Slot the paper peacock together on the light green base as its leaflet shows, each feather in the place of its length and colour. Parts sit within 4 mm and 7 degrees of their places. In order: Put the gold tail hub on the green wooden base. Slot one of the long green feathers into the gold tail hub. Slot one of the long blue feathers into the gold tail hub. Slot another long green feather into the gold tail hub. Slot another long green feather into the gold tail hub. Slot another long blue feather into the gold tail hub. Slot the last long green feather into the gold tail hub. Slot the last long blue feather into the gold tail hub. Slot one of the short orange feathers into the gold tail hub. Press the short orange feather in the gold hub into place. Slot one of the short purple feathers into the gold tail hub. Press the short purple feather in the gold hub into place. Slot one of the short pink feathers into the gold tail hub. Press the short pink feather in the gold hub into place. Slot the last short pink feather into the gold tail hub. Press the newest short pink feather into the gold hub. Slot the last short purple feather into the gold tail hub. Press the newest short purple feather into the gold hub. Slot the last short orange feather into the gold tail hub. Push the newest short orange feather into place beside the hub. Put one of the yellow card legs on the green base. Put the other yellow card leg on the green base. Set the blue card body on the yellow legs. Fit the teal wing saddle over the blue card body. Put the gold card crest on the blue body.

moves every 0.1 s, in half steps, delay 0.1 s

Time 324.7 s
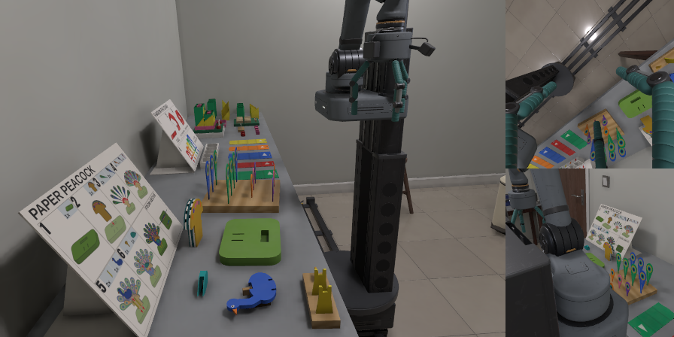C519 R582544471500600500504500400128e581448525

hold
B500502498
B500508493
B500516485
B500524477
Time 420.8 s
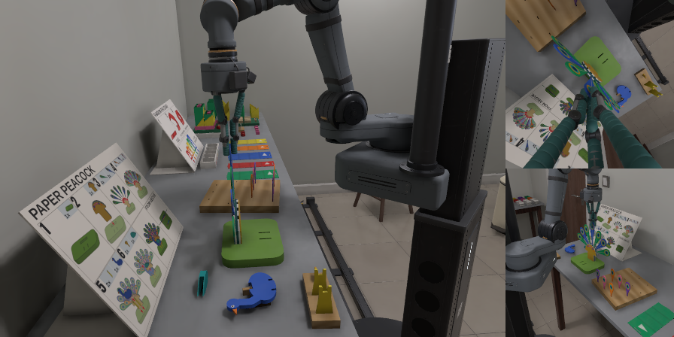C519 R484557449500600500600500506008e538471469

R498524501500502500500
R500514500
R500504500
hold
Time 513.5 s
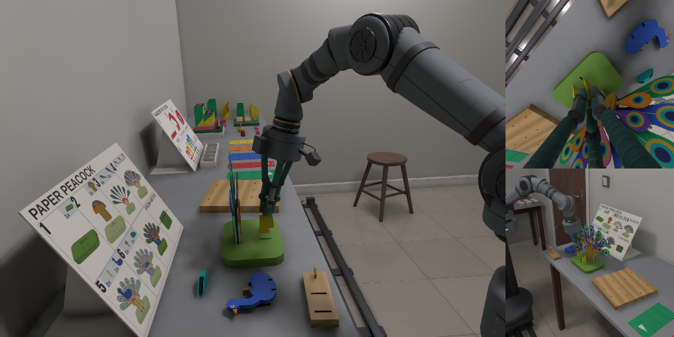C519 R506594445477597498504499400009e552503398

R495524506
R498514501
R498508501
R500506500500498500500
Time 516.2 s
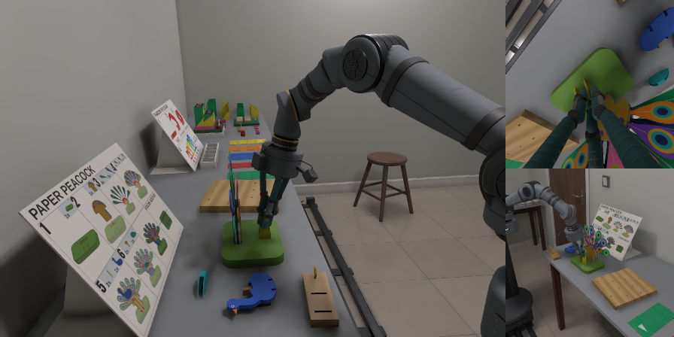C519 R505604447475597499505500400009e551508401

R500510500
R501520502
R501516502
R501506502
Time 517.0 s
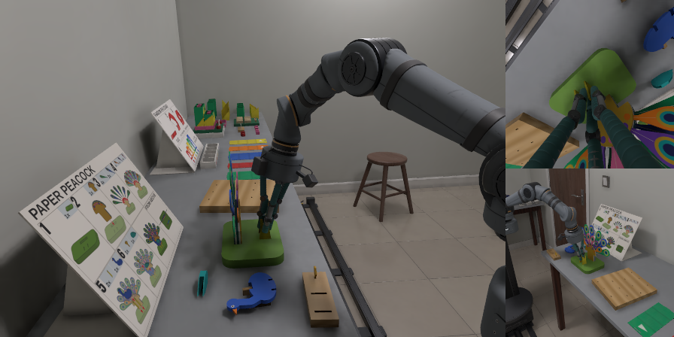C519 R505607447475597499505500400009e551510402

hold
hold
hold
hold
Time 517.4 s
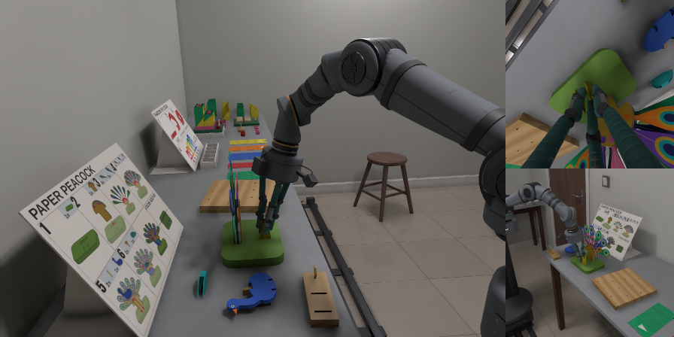C519 R505607447475597499505500400017e551510402

hold
R504478501
R512454498500502500503
R517444488497510499500e511462476
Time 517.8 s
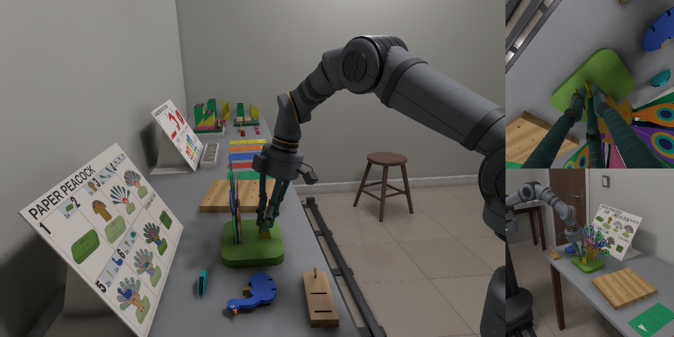C519 R506603447475597499505500400017e551509402

R516448472495520497508
R512462446491538492500
R512476425488554489510
R513482414486562490500
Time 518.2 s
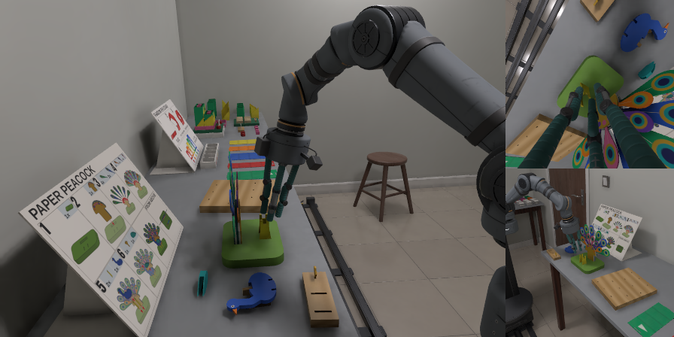C519 R509593439478598500483496402028e553499394

R513484414488564489509
R510486417488564489500
R502486420488564489506
R491486425490564488500
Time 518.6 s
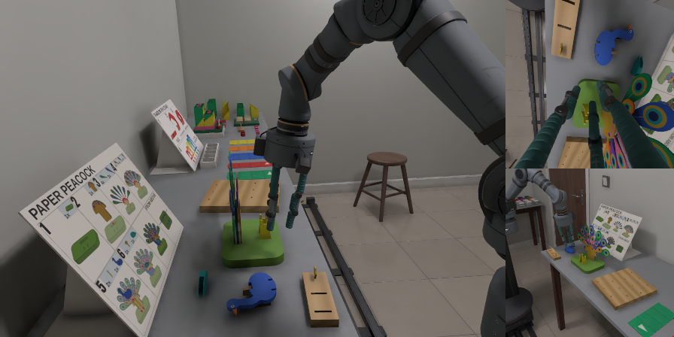C519 R511590420485599501439491422040e551489379

R478486429493564490500
R466488437495564489500
R455488445495564489500
R442490449495564491500
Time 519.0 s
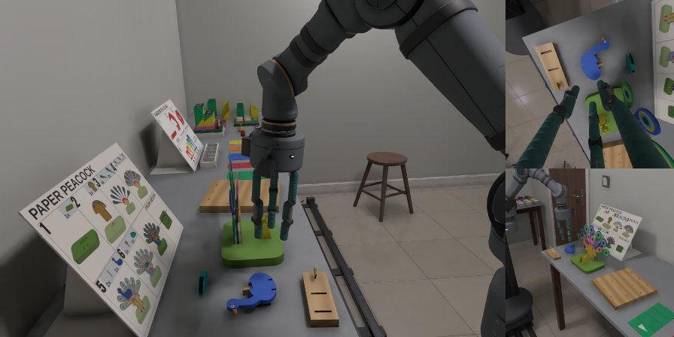C519 R506587406492600501409494460043e547486366

R433490454498566492500
R430490457500566492503
R430490457500564492503
R435494460501564491500
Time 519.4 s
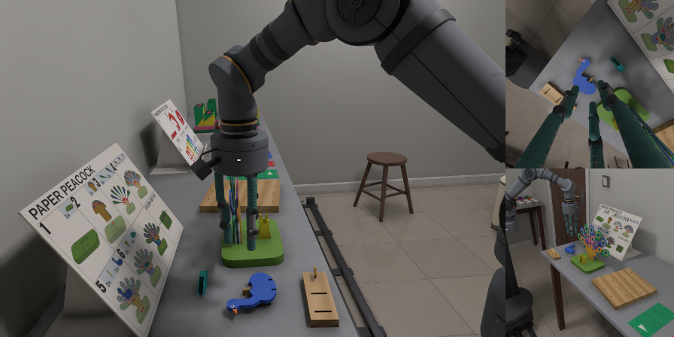C519 R490584395501600502401500514046e533492359

R443498465502564493500
R453506471505564494500
R466512477505566494500e460546487
R480520483506564494500
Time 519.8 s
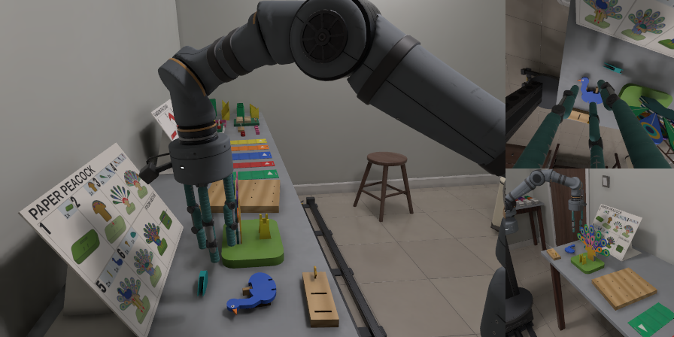C519 R480585388507600502416504554046e526499356

R490528488508564493500
R502536493508564493500
R510540499508564493500
R513542502510562493500
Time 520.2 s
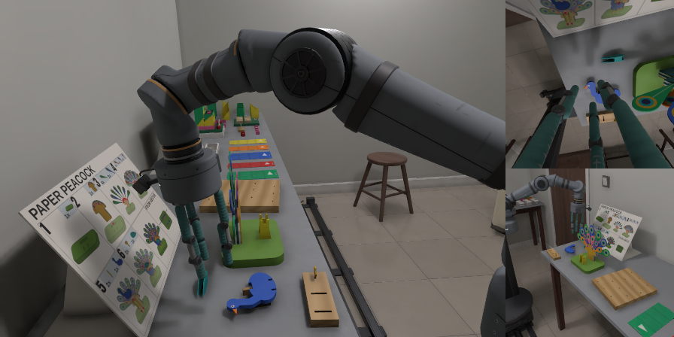C519 R479592386515599503457504590046e519509355

R515542502513562494500
R515540502513560494500
R513538500513556494500
R511532501511546495500
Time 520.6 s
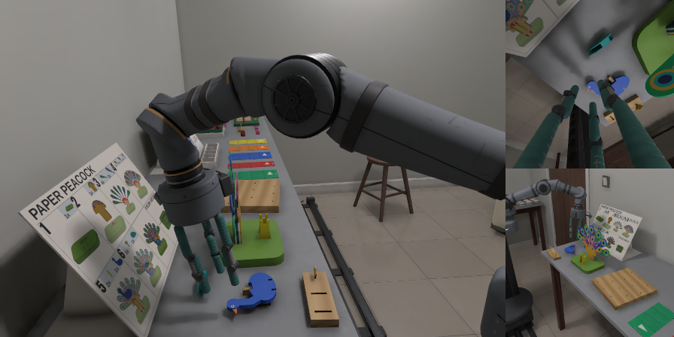C519 R482600386520598504496497600046e517514354

R509524501508536498500
R504514501506522498500
R502506499504510499500
R500502500
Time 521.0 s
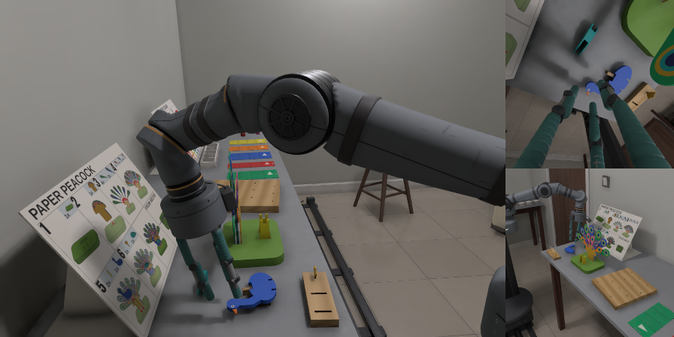C519 R484605386524597504519491598046e516519354

R500500500500502500500
R500500500
hold
hold
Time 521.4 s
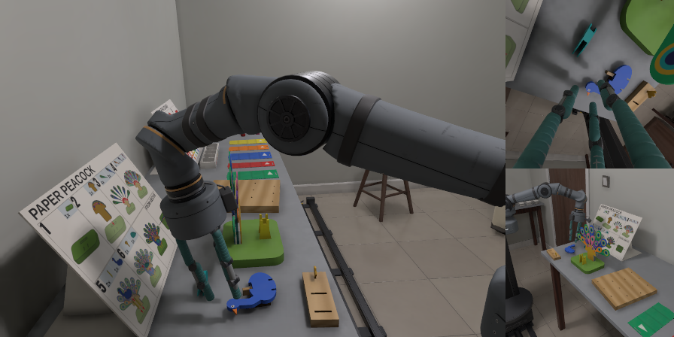C519 R484605387524597504521491597046e516520354

hold
R509520501500500500497
R516540503499500498495e503522497
R516546503
R509540501
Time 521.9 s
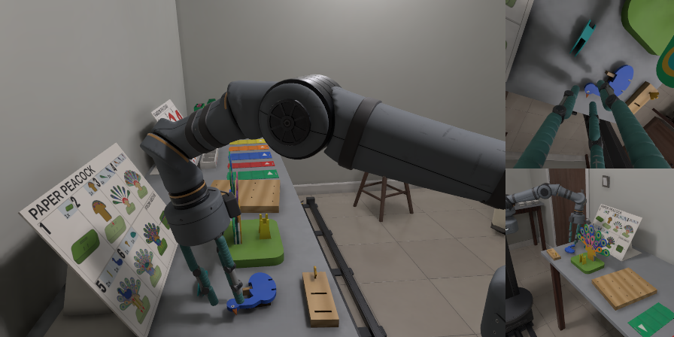C519 R486609387524597504521491597041e516522354

R506522500
R502506499
hold
R498500501501500502496
